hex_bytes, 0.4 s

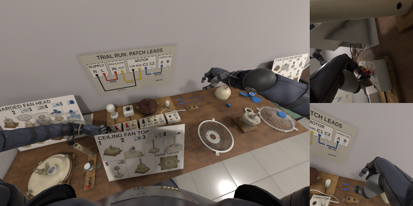R 251 340 412, -26 92 30, 1 -31 95, 14, tips 15 26 125, 15 68 126, 7 43 74, -10 40 66, -21 40 59. L -308 628 310, 51 56 66, -82 6 57, 1, tips 16 -35 124, 16 -57 125, 7 -45 63, -10 -43 56, -22 -42 51. Base. Head 0 50. Camera 712, 0 77 64, 100 0 0

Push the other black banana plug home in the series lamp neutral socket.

800800800800800800D9480080080080080080080080080080080080080080080081F7F6814800800800FFF800800800800800800800800800800800800800800800800800800800800
